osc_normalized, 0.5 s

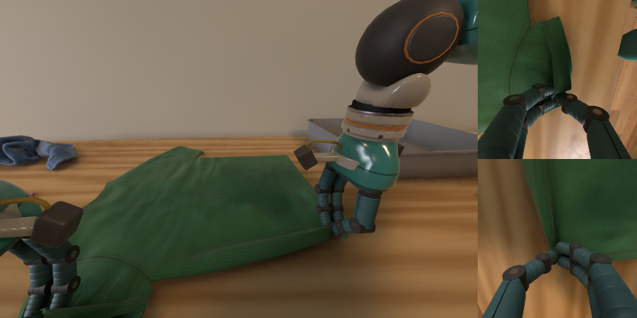R 387 -171 35, 0 0 -100, 100 0 0, 0, tips 0 -6 146, 12 6 146, -12 7 146. L 292 185 35, -1 0 -100, -100 1 1, 0, tips 0 4 146, 12 -7 147, -12 -8 147. Base. Head -3 27. Camera 205 -5 245, 89 -5 -45, -6 -100 0

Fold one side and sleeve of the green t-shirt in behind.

[0.000, 0.000, 0.000, 0.000, 0.000, 0.000, 1.00, 0.000, 0.000, 0.000, 0.000, 0.000, 0.000, 0.000, 0.000, 0.000, 0.000, 0.000, 0.000, 0.000, 0.000, 0.000, 1.00, 0.000, 0.000, 0.000, 0.000, 0.000, 0.000, 0.000, 0.000, 0.000, -0.487, 0.000, 0.004, 0.000, 0.000]
